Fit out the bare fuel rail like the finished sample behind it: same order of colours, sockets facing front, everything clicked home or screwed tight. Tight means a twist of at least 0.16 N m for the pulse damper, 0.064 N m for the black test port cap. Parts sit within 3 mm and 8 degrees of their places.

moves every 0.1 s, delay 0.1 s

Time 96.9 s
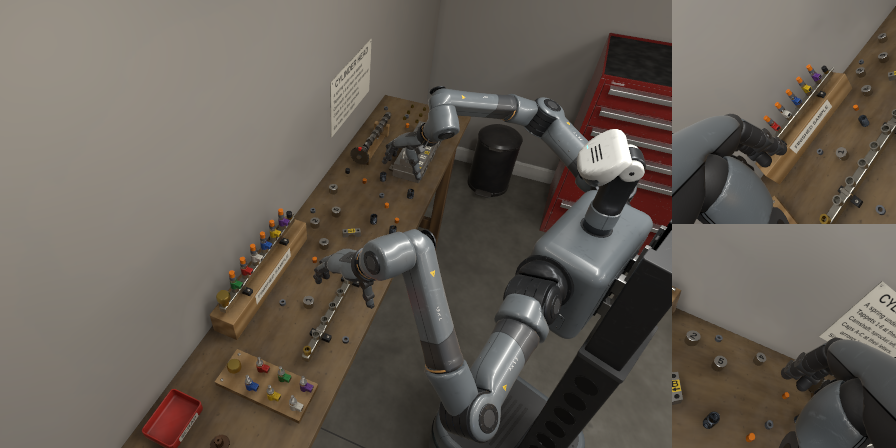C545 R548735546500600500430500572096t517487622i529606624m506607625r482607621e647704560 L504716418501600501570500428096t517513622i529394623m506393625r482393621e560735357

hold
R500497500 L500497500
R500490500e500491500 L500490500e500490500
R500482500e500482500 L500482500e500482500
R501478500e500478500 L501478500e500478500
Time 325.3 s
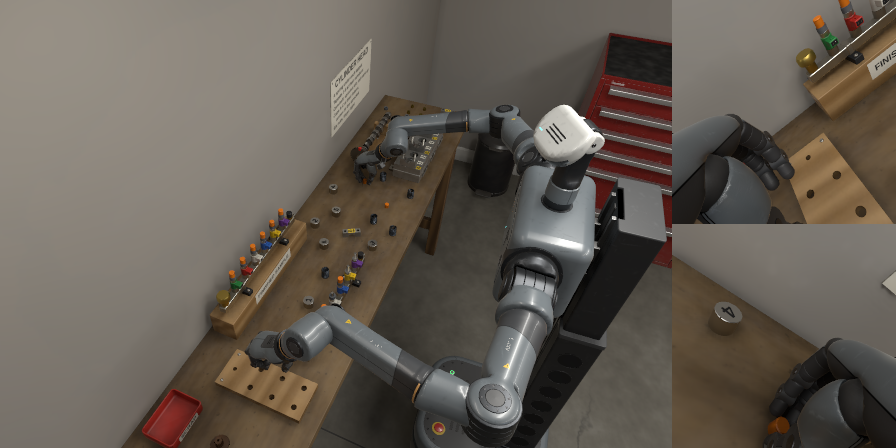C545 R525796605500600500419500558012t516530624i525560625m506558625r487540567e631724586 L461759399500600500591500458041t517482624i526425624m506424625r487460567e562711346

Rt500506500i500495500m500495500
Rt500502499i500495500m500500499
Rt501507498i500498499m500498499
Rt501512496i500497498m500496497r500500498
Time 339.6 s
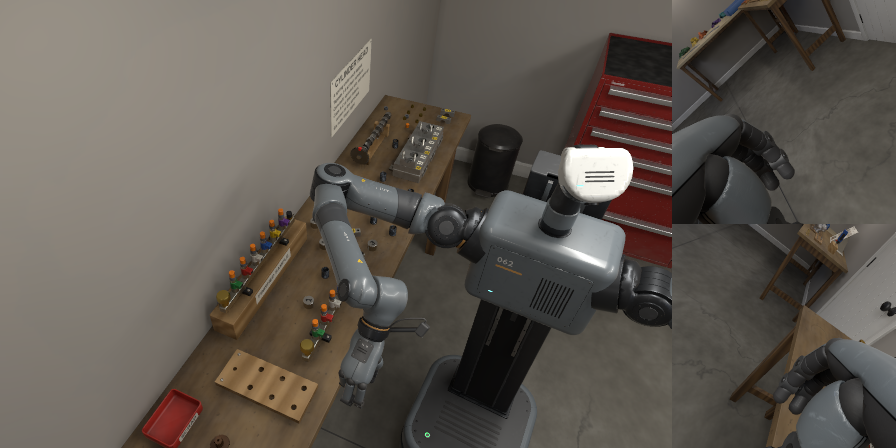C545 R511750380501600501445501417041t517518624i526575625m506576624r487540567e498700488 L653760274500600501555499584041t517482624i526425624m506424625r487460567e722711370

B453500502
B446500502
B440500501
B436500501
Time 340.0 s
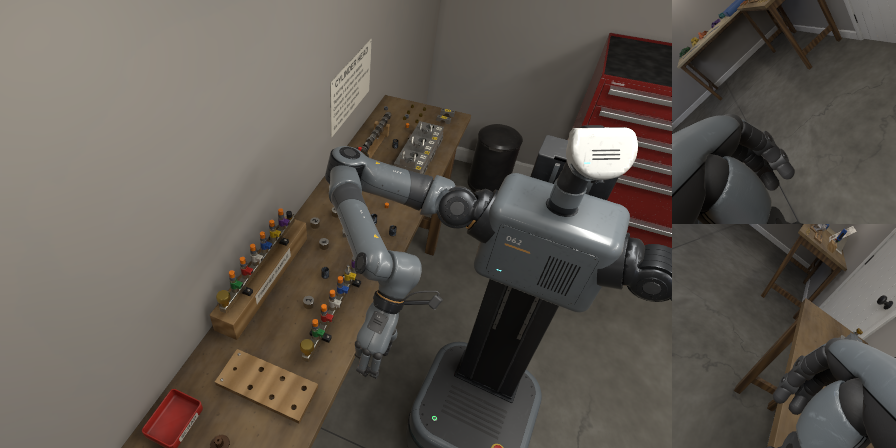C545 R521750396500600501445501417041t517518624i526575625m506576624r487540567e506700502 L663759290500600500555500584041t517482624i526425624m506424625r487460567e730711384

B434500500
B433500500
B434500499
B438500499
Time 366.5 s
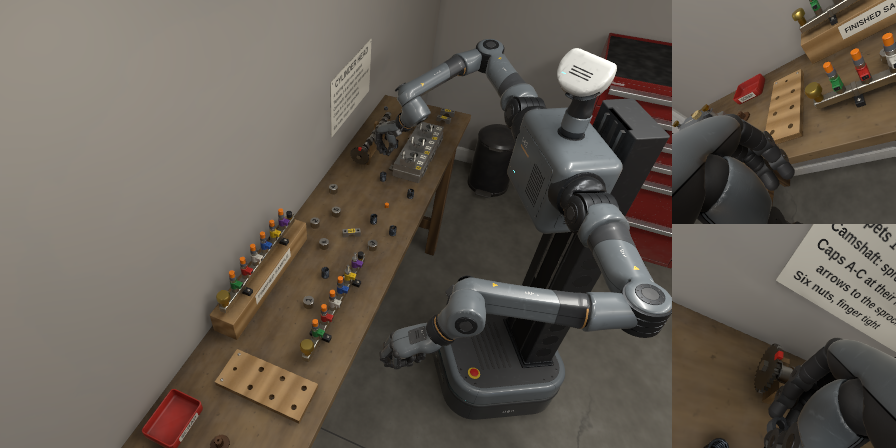C545 R542772613501600499428501569008t517533623i525558625m506558624r487542557e628702652 L536759400500600500600500503041t517482624i526425624m506424625r487460567e650711398

R487495445501488501500
R487496446500488501500
R488496446500488500500
R488496447500488500500
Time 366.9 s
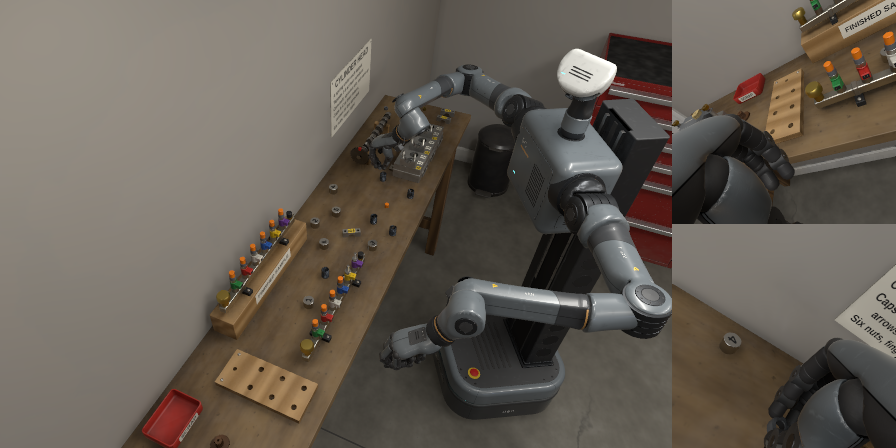C545 R535770590500600500417501556008t517533623i525558625m506558624r487542557e614722648 L536759400500600500600500503041t517482624i526425624m506424625r487460567e650711398

R487496448500488501500
R488496448499488501500
R488495447499488500500e467515468
R488495447500488500500e469513466
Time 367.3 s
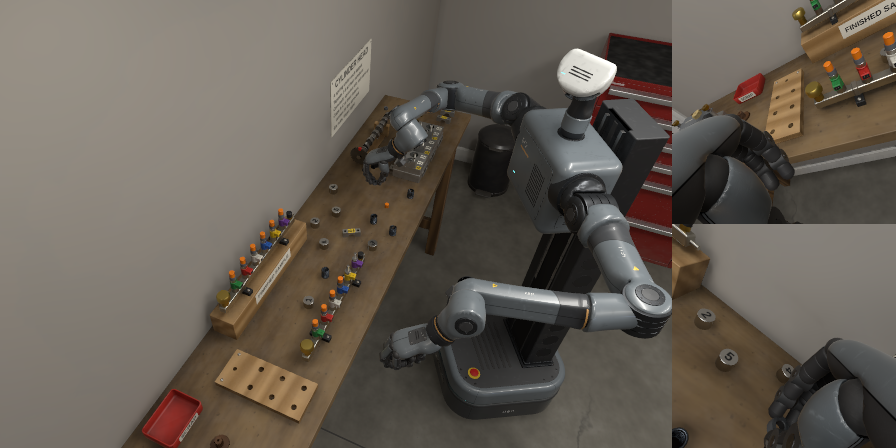C545 R529768568500600500408500540008t517533623i525558625m506558624r487542557e598731637 L536759400500600500600500503041t517482624i526425624m506424625r487460567e650711398

R488496448500488501500e471508465
R488496448499488501500e474505465
R488496448499488501500e476503463
R488495447500488501500e477500461
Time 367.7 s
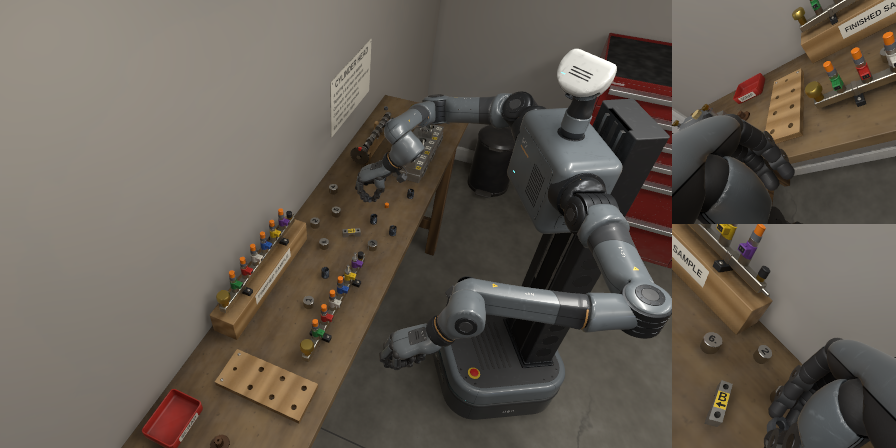C545 R523766545500600500403501523008t517533623i525558625m506558624r487542557e584735622 L536759400500600500600500503041t517482624i526425624m506424625r487460567e650711398

R488495448500488501500e480499461
R488495448499488500500e482497460
R487496449499488500500e485496461
R487496448499488501500e487495460
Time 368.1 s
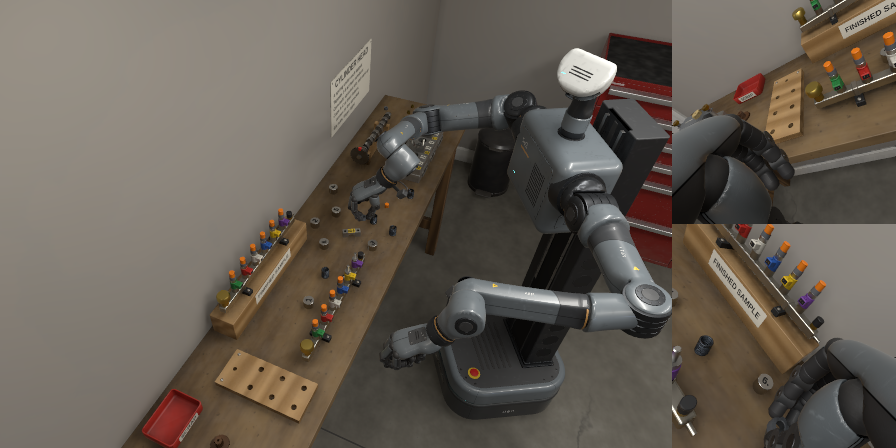C545 R517764522501600500400501505008t517533623i525558625m506558624r487542557e575734605 L536759400500600500600500503041t517482624i526425624m506424625r487460567e650711398

R488495448499488501500e490494459
R488495449500488501500e492492458
R487497448500488501500e495491457
R487499448499489501500e498491456
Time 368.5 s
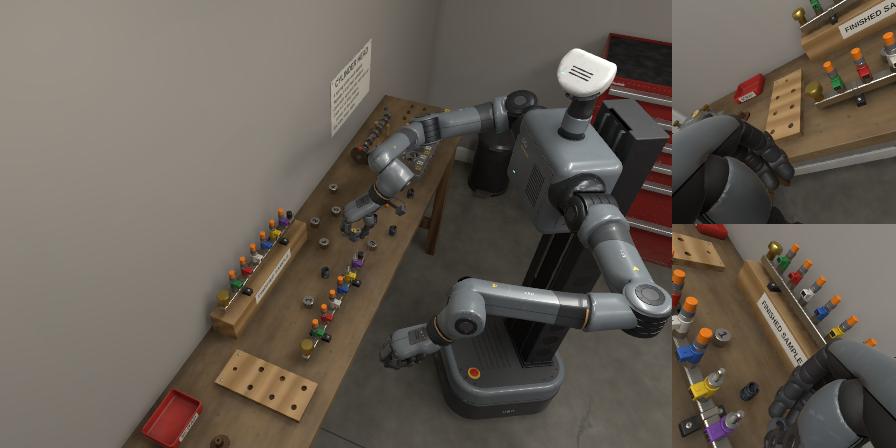C545 R511763497501600501401501485008t517533623i525558625m506558624r487542557e569730581 L536759400500600500600500503041t517482624i526425624m506424625r487460567e650711398

R488503456499491501500e501493461
R491509467499493500500e502493471
R494509481499496500500e502495484
R497504494
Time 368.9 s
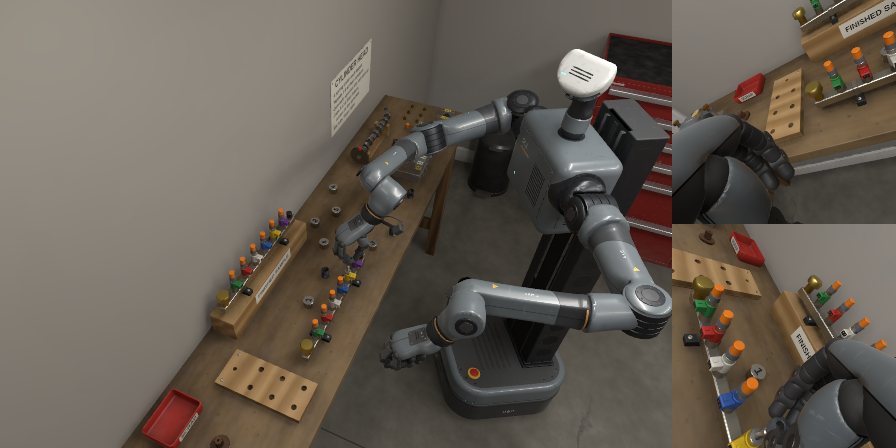C545 R507765482501600501403501474008t517533623i525558625m506558624r487542557e569727569 L536759399500600500600500503041t517482624i526425624m506424625r487460567e650711398

hold
hold
R500500501499500500500
hold
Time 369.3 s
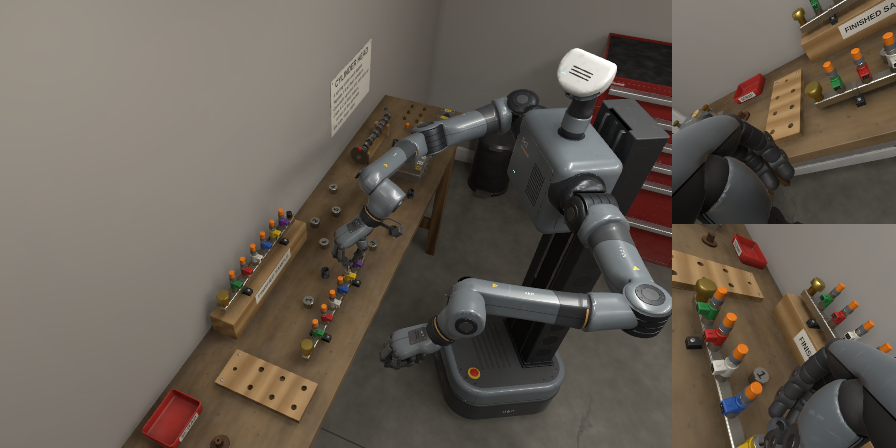C545 R506766481500600500403500474008t517533623i525558625m506558624r487542557e569727568 L536759400500600500600500503041t517482624i526425624m506424625r487460567e650711398

R499501501
R497506505m500493497r500501500
R497510507500501501500
R498507505
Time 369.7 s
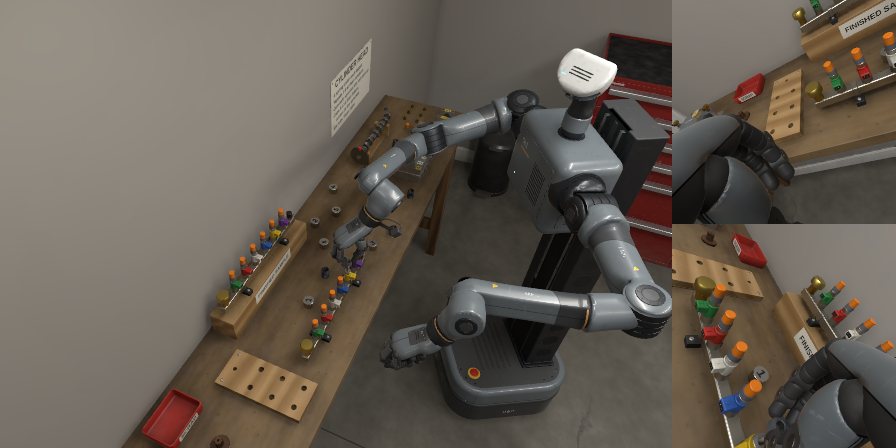C545 R506768483500600500403500474008t517533623i525558625m506558624r486543557e569728569 L536759400500600500600500503041t517482624i526425624m506424625r487460567e650711398

hold
hold
hold
R500501500
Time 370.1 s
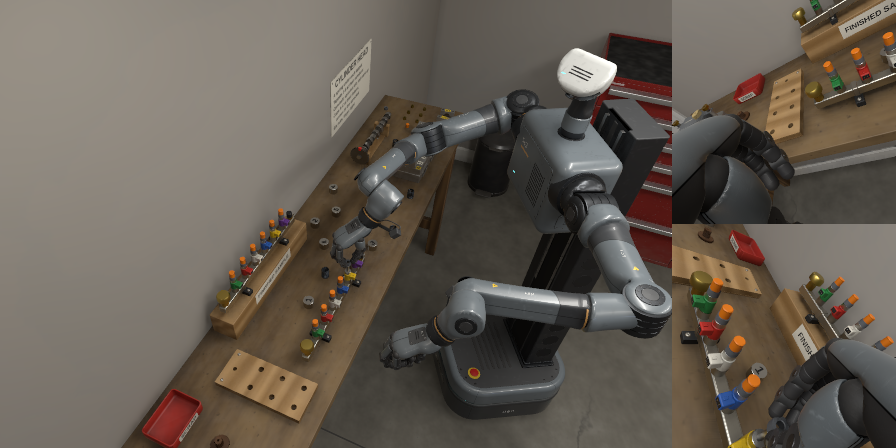C545 R505769483500600500403500475008t517533623i525558625m506558624r486543557e569728570 L536759400500600500600500503041t517482624i526425624m506424625r487460567e650711398

R501502500
R501504500
R501505500
R500505500
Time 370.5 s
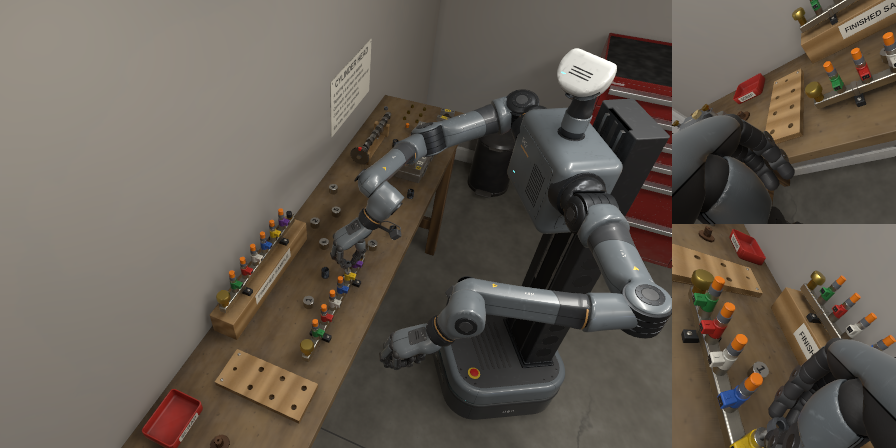C545 R506770483500600500403500475008t517533623i525558625m506558624r486543557e569729570 L536759400500600500600500503041t517482624i526425624m506424625r487460567e650711398

R500505500
R500506501
R500506500
R500505500
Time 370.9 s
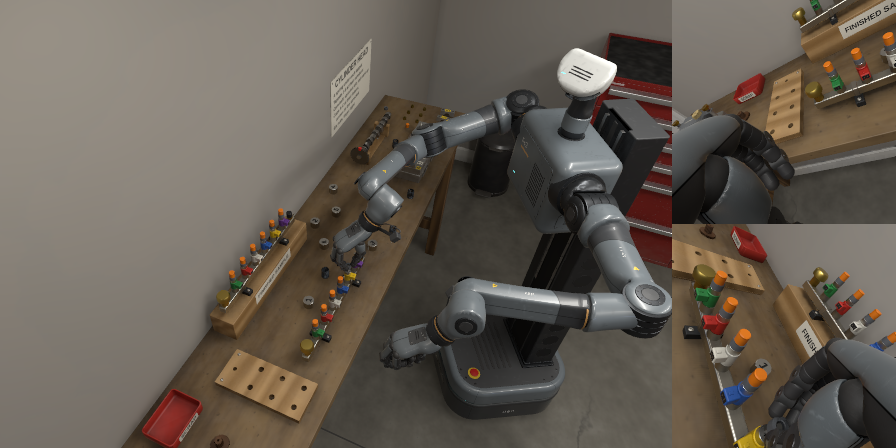C545 R505772483500600500403500475008t517533623i525558625m506558624r486543557e569730570 L536759400500600500600500503041t517482624i526425624m506424625r487460567e650711398

R501505500
R501506500
R500506500
R500506500
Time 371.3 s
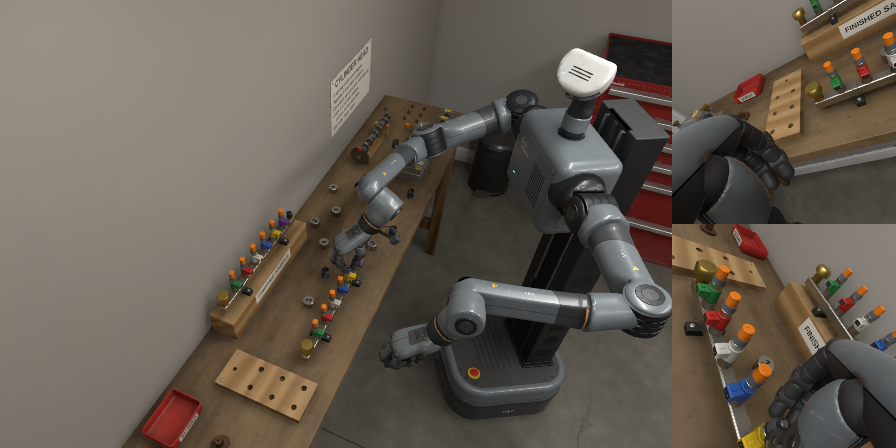C545 R505775483500600500403499475008t517533623i525558625m506558624r486543557e570731570 L536759400500600500600500503041t517482624i526425624m506424625r487460567e650711398

R500506500
R500505500
R500500500
hold
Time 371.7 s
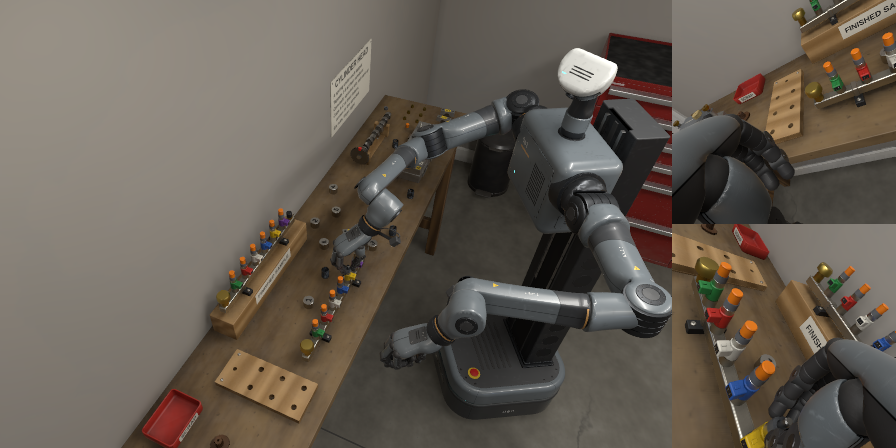C545 R505776483499600499403499475008t516533623i525558625m506558624r486543557e570731569 L536759400500600500600500503041t517482624i526425624m506424625r487460567e650711398

R500500500
hold
hold
hold
Rt502513496i499492497m500495498
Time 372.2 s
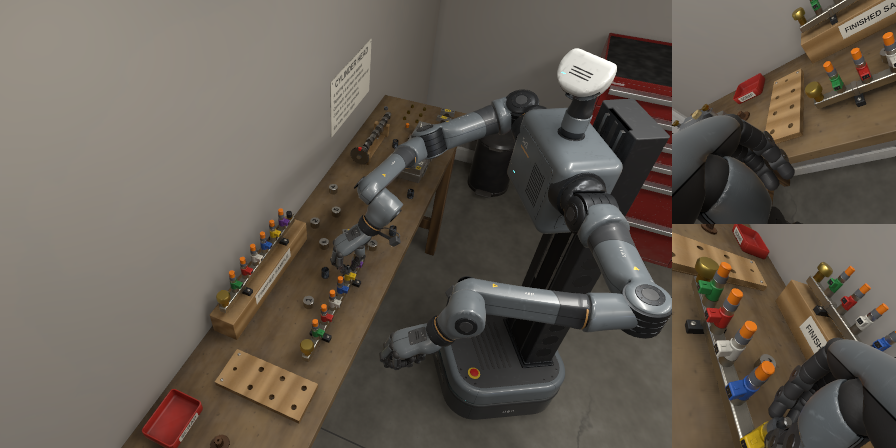C545 R505776483500600500403499475008t516533623i525558625m506558624r486543557e570731570 L536759400500600500600500503041t517482624i526425624m506424625r487460567e650711398

R500499500t501504499i500498499m500499499
Rt500499500i500501500m500501500
R500499500t500499500i500501500m500501500
R501497500t500498500i500502500m500501500
R501494501t500498500i500502500m500502500
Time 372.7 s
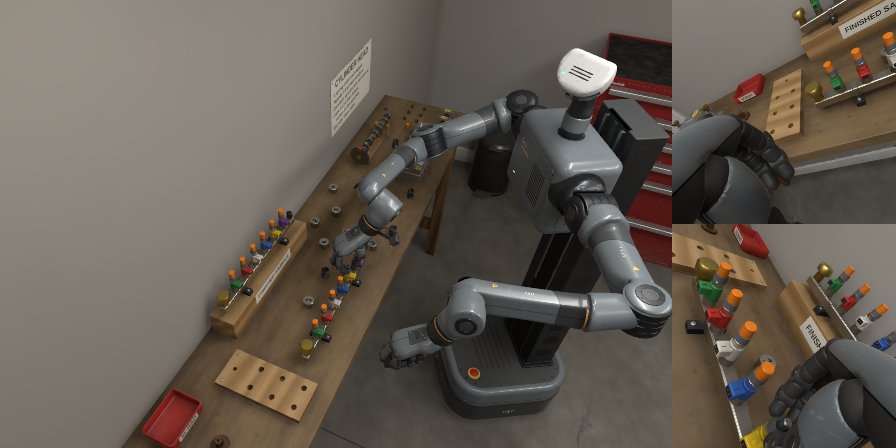C545 R505775483500600500403500475012t516531623i525560625m506560625r486543557e570731569 L536759400500600500600500503041t517482624i526425624m506424625r487460567e650711398

R500482503500501500500t500494500i501508500m500507500r500499502
R501472508500502500500i501508500m500510499r500499505
R505473524500506500500m500507500r500499505
R508481541500509500500r500499505e497501536
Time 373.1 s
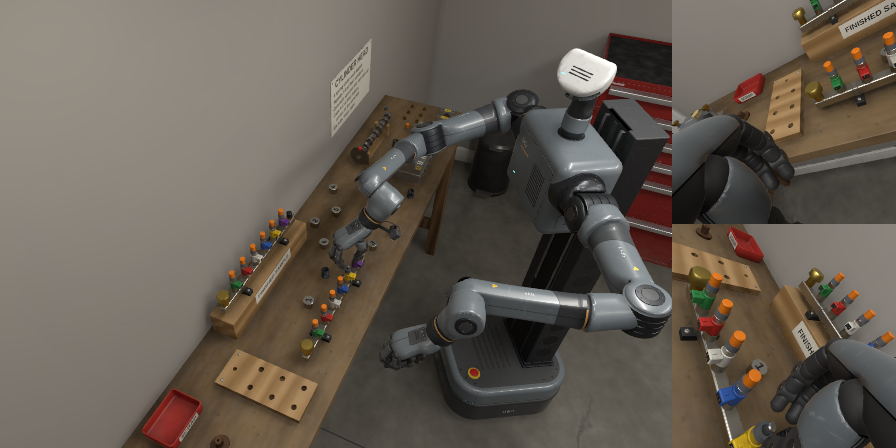C545 R506768485499600500403499476024t516526623i525567625m506567624r487542559e569728571 L536759400500600500600500503041t517482624i526425624m506424625r487460567e650711398

R509492552500511499500r500499505e501507544
R509499555499511499500m500499500r500499504e504508546
R509502554500511500500e507507545
R510503554500512500500e510507544
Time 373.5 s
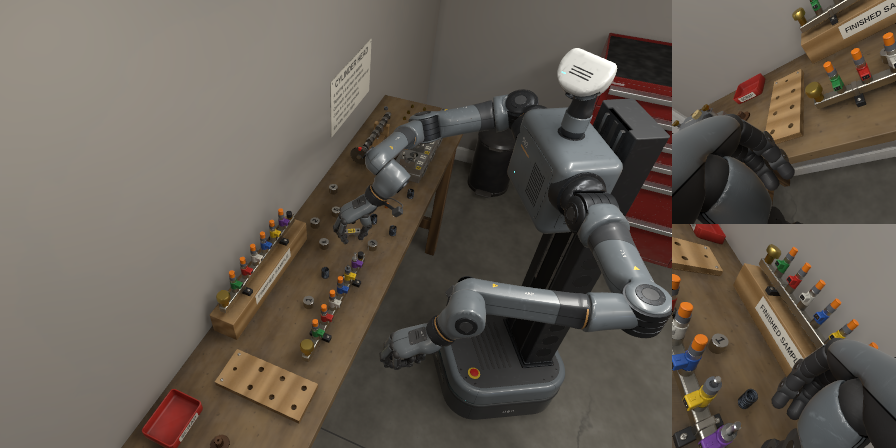C545 R510763507499600499400499493028t516525623i526569625m506569625r487541566e570730594 L536759400500600500600500503041t517482624i526425624m506424625r487460567e650711398

R510503554500512500500e512504543
R510503554500511499500r500500501e515503543
R509503555500511499500e517502540
R509503555500512500500
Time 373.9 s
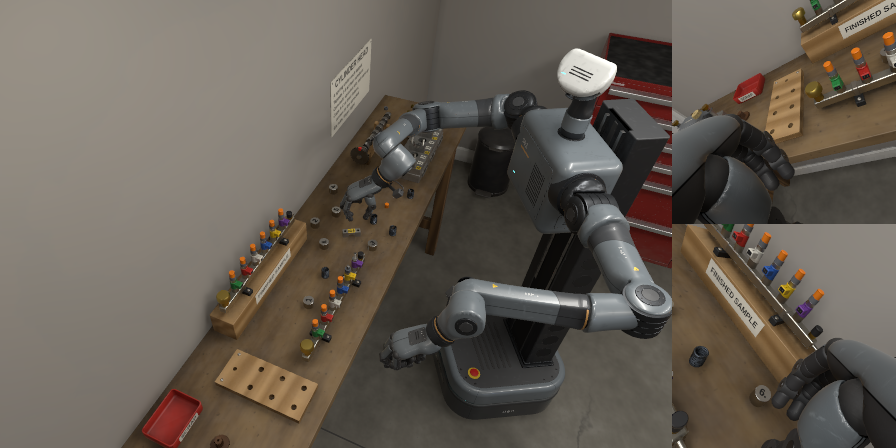C545 R515764527498600498400498508028t516525623i526569625m506569625r487541566e575732608 L536759400500600500600500503041t517482624i526425624m506424625r487460567e650711398

R510503554499512500500
R510503554499512500500
R509503554500512499500e527496537
R509502554500511499500e528494533
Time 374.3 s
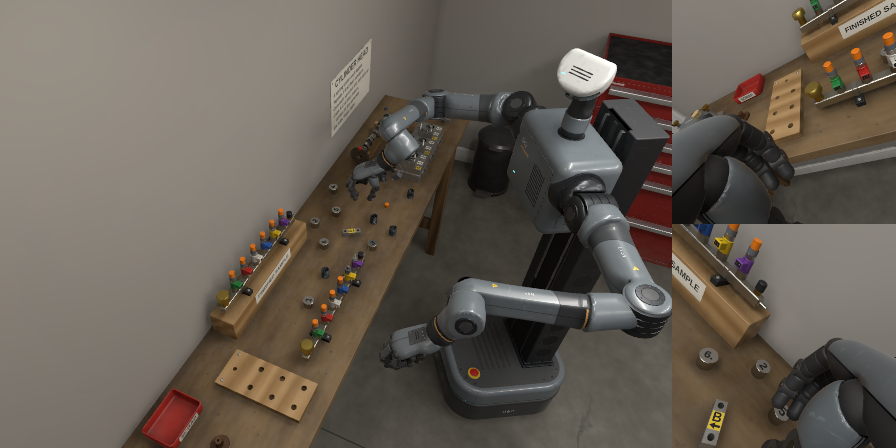C545 R520765554497600498404497527028t516525623i526569625m506569625r487541567e588730629 L536759400500600500600500503041t517482624i526425624m506424625r487460567e650711398

R509503553500511500500e530491532
R509502553500511500500e532487531
R510502554500511500500
R510502554500512500500
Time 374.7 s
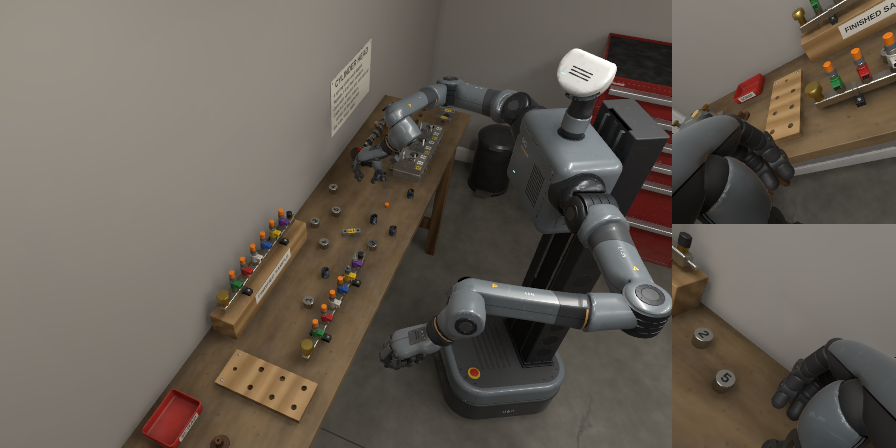C545 R524766574496600498409498541028t516525623i526569625m506569625r487541567e599727639 L536759400500600500600500503041t517482624i526425624m506424625r487460567e650711398

R509503554499512500500
R509502553499512500500
R510502554500512500500
R510502553500511500500
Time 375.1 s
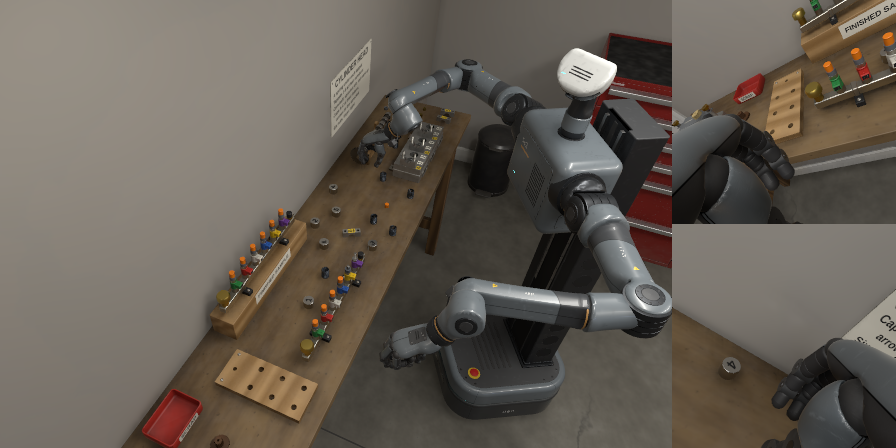C545 R529767597495600497417498556028t516525623i526569625m506569625r487541567e614716649 L536759400500600500600500503041t517482624i526425624m506424625r487460567e650711398

R510502554499511500500
R510502554499512500500
R510502555500512501500
R509502554500512501500
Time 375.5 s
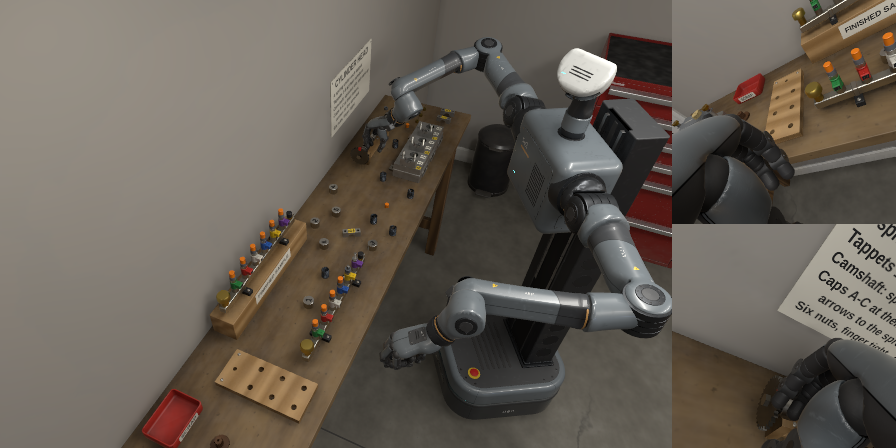C545 R534768623494600497429498571028t516525623i526569625m506569625r487541567e629692650 L536759400500600500600500503041t517482624i526425624m506424625r487460567e650711398

R509501554500511500500
R510502554500511500500
R510502555500512500500
R510502554499512500500
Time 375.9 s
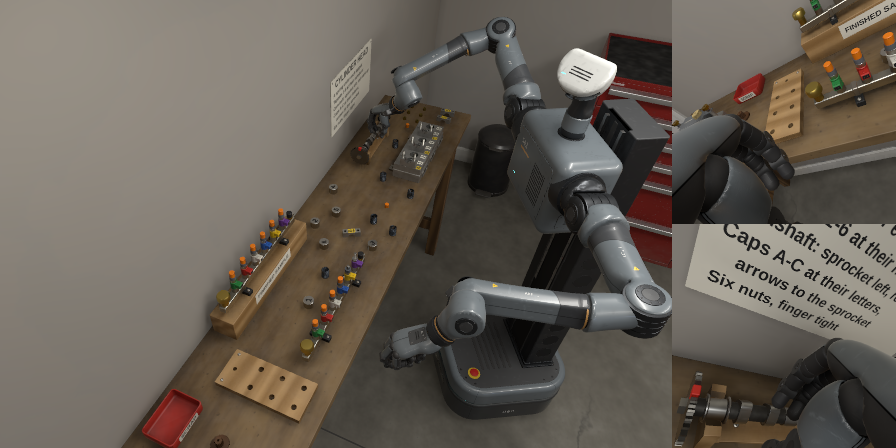C545 R538769643493600498440497580028t516525623i526569625m506569625r487541567e633680645 L536759400500600500600500503041t517482624i526425624m506424625r487460567e650711398

R510502553499511501500
R511502554500511501500
R511502554500511500500
R510503553500511500500
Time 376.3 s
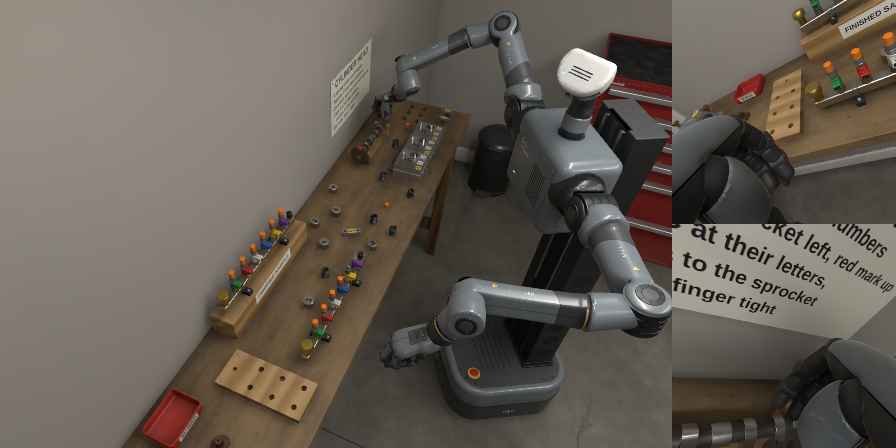C545 R543770666492600498455498589028t516525623i526569625m506569625r487541567e634676643 L536759400500600500600500503041t517482624i526425624m506424625r487460567e650711398

R509503553500511500500
R510503553500511500500
R510502553500512501500
R510503552500512501500
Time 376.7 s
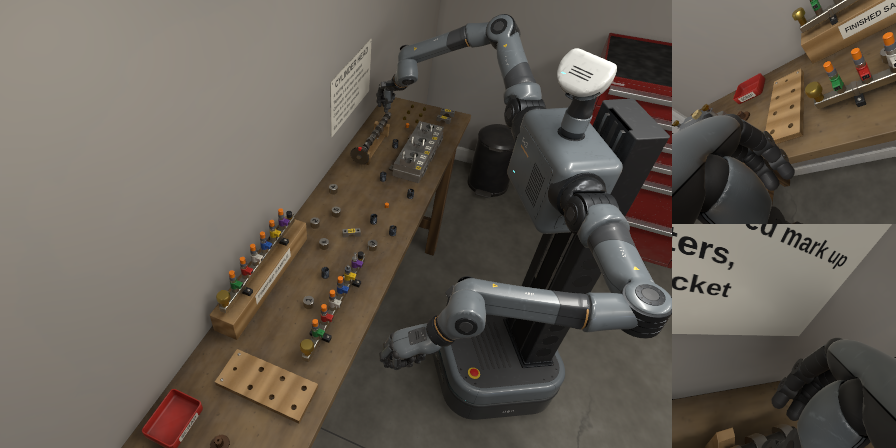C545 R548771693492600499472499596028t516525623i526569625m506569625r487541567e633681646 L536759400500600500600500503041t517482624i526425624m506424625r487460567e650711398

R510509550500511500500
R508515549500511500500
R507524545500511501500
R506532539501510501500
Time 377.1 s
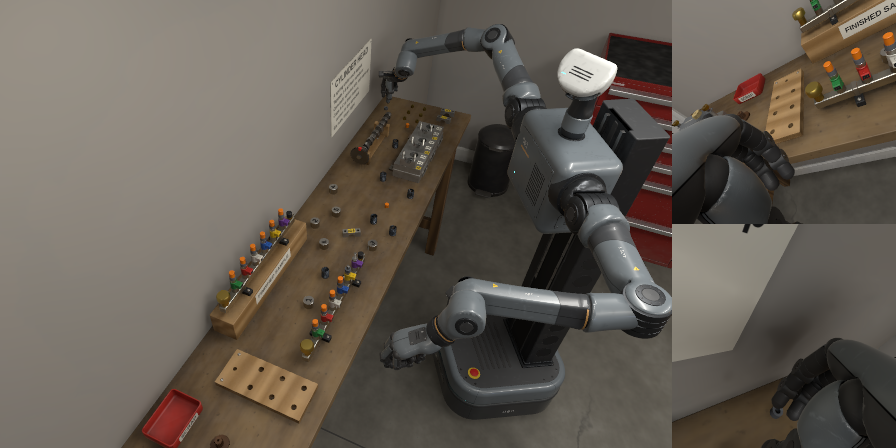C545 R552774712491600499487500599028t516525623i526569625m506569625r487541567e632691650 L536759400500600500600500503041t517482624i526425624m506424625r487460567e650711398

R505533529501508500500
R503529519501506500500
R500516509
R499505502
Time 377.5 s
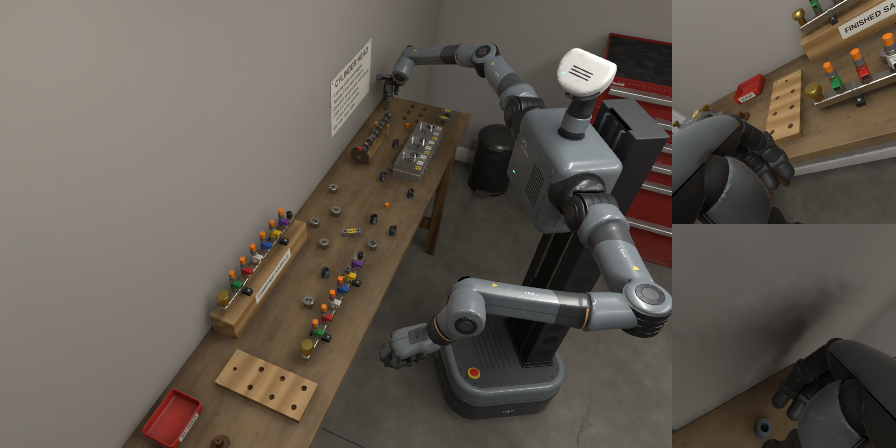C545 R555787726490600500500500600028t516525623i526569625m506569625r487541567e628708653 L536759400500600500600500503041t517482624i526425624m506424625r487460567e650711398

hold
hold
hold
hold
